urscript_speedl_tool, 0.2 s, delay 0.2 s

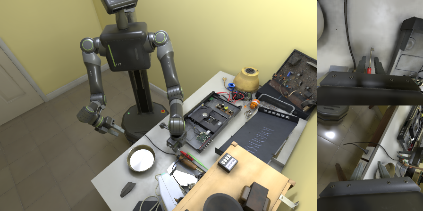R -290 764 547, 60 80 0, 80 -60 -7, 44. L 29 834 473, 0 100 0, 68 0 74, 24. Camera 846, -6 72 69, 100 9 0

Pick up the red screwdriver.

speedl(in_tool([0.000, 0.000, 0.000, 0.00, 0.00, 0.00]), a=5) # right
rq_move(152) # right
speedl(in_tool([0.000, 0.000, 0.000, 0.00, 0.00, 0.00]), a=5) # left
rq_move(248) # left
